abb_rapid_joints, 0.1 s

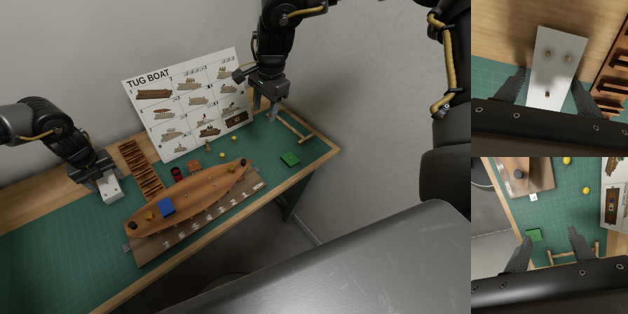R joints 123 30 -125 103 -67 24 -126, 531 -260 218, 0 -1 -100, 96 26 0, 57. L joints 94 27 -119 80 -63 8 -19, 588 268 19, 0 0 -100, 29 -96 1, 74. Torso joints 710. Base. Camera 121 -25 599, 58 -20 -79, -33 -94 0
T_ROB_R: MoveAbsJ [123.2,29.5,-124.8,103.1,-67.4,23.9,-125.9], vmax, fine, tool0;
T_ROB_R: g_MoveTo 57.4;
T_ROB_L: MoveAbsJ [93.7,26.8,-118.9,80.1,-63.2,7.7,-18.5], vmax, fine, tool0;
T_ROB_L: g_MoveTo 73.6;
Set_torso [709.9];
Set_base [0.0,0.0,0.0];

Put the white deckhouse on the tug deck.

T_ROB_L: g_MoveTo 43.5;
Set_base [0.1,0.0,0.0];
